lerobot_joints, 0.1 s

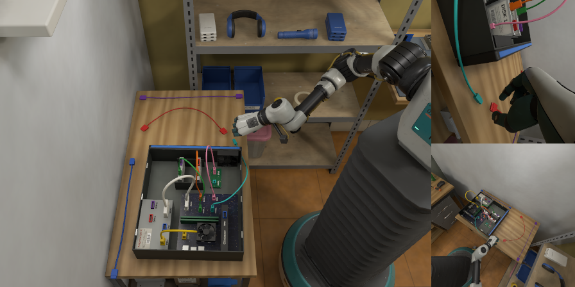R joints -32 43 107 -13 -49 34, 312 -504 75, -2 -53 -85, 100 -8 4, 12, tips 15 28 125, 16 65 126, 6 43 75, -10 40 66, -21 39 59. Torso joints 445. Base. Camera 842 226 1215, -29 -52 -81, -87 50 0
{"j1.pos": -31.6, "j2.pos": 43.5, "j3.pos": 107.4, "j4.pos": -13.3, "j5.pos": -49.4, "j6.pos": 34.1, "grip.pos": 12, "thumb_x.pos": 15.1, "thumb_y.pos": 27.7, "thumb_z.pos": 124.7, "index_x.pos": 15.5, "index_y.pos": 65.2, "index_z.pos": 125.6, "middle_x.pos": 6.3, "middle_y.pos": 43.4, "middle_z.pos": 74.6, "ring_x.pos": -10.0, "ring_y.pos": 39.8, "ring_z.pos": 66.2, "little_x.pos": -21.1, "little_y.pos": 39.3, "little_z.pos": 59.3, "t1.pos": 445.4, "forward.pos": 0.0, "left.pos": 0.0, "turn_left.pos": 0.0}

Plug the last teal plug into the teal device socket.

{"j1.pos": -31.1, "j2.pos": 42.9, "j3.pos": 107.2, "j4.pos": -13.3, "j5.pos": -49.3, "j6.pos": 33.3, "grip.pos": 12, "thumb_x.pos": 15.3, "thumb_y.pos": 27.7, "thumb_z.pos": 124.7, "index_x.pos": 15.4, "index_y.pos": 65.5, "index_z.pos": 125.6, "middle_x.pos": 6.1, "middle_y.pos": 43.9, "middle_z.pos": 75.2, "ring_x.pos": -10.0, "ring_y.pos": 39.7, "ring_z.pos": 66.0, "little_x.pos": -21.4, "little_y.pos": 39.4, "little_z.pos": 58.6, "t1.pos": 445.5, "forward.pos": 0.0, "left.pos": 0.2, "turn_left.pos": 0.0}
